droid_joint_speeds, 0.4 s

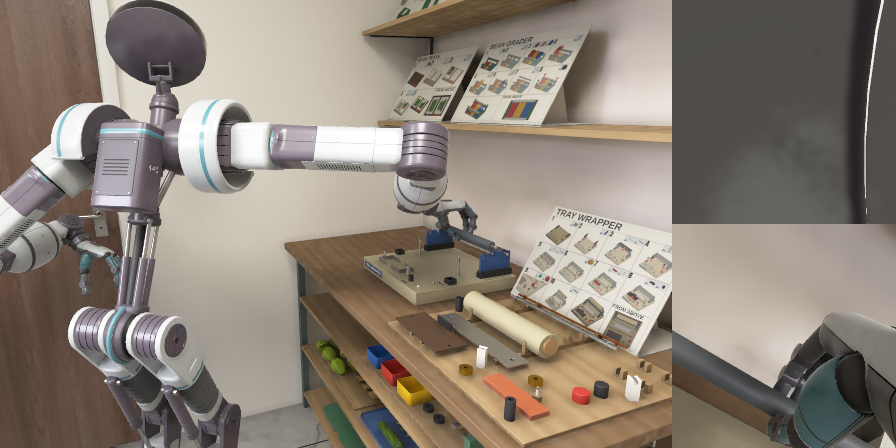R joints 102 93 -106 107 9 -62 106, 596 -775 969, 28 -39 -88, 51 -71 48, 20, tips 21 38 153, 30 78 154, 6 79 154. L joints -25 31 34 130 98 -102 -63, 154 340 844, -37 -28 -89, -25 95 -19, 93, tips 21 -1 153, 30 -115 154, 6 -115 154. Torso joints 496. Base. Camera -1045 -809 1397, 93 27 -24, 28 -96 -2

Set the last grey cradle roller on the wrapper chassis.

[-0.02, -0.02, -0.01, -0.02, -0.02, 0.01, 0.04, 0.96, 0.003, -0.002, 0.000, 0.000, 0.000, 0.000, 0.000, 0.000, 0.000, 0.00, 0.00, 0.00, 0.00, 0.00, 0.00, 0.00, 0.22, 0.000, 0.000, 0.000, 0.000, 0.000, 0.000, 0.000, 0.000, 0.000, 0.000, 0.000, 0.000, 0.000]
